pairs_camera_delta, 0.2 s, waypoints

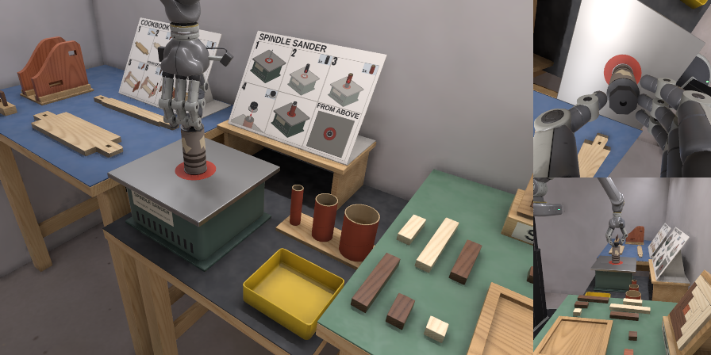R -176 -148 920, -2 85 53, -24 51 -83, 45, tips 0 -35 176, 30 34 178, 0 33 179, -30 34 178. Camera 1399, 3 -85 -53

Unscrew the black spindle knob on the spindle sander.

position x=+0 y=+0 z=+0 rotation rx=+0.0 ry=-0.2 rz=-0.1 grip=-24 thumb thumb_x=+0 thumb_y=+11 thumb_z=+0 index index_x=+0 index_y=-12 index_z=+0 middle middle_x=+0 middle_y=-11 middle_z=+0 ring ring_x=+0 ring_y=-12 ring_z=+0
